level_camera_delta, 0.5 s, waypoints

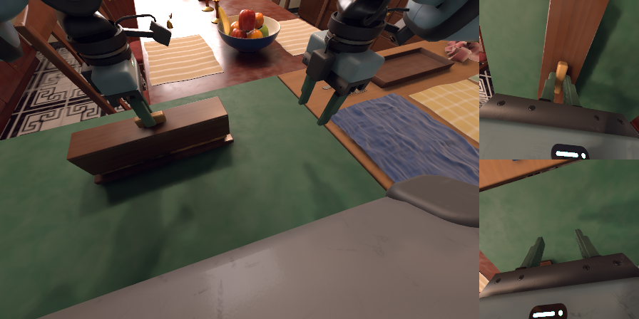R 159 229 278, -1 100 0, 37 0 -93, 60. L -197 239 263, 0 100 0, 38 0 -92, 15. Base. Camera 1136, 0 84 54, 100 0 0

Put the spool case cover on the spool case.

R500500500500501499500 L500506499500502500485 B500500500
